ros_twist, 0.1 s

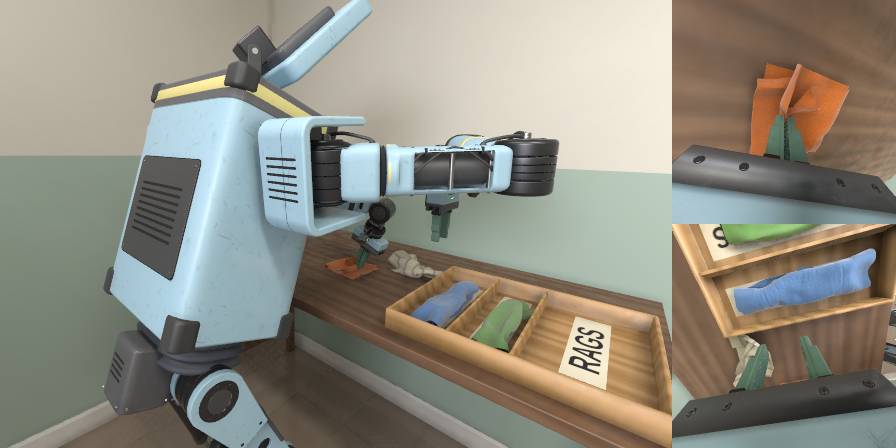R 480 -273 1020, 0 0 -100, -100 -1 0, 45. L 477 -5 870, -1 38 -93, 1 93 38, 3. Base. Camera -368 -630 1246, 74 64 -22, 66 -75 2

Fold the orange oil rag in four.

right_twist: {linear: {x: 0.000, y: 0.000, z: 0.000}, angular: {x: 0.00, y: 0.00, z: 0.00}}
right_gripper: {position: 0.045}
left_twist: {linear: {x: 0.002, y: -0.050, z: -0.010}, angular: {x: 0.00, y: 0.00, z: 0.00}}
left_gripper: {position: 0.003}
cmd_vel: {linear: {x: 0.000, y: 0.000}, angular: {z: 0.00}}
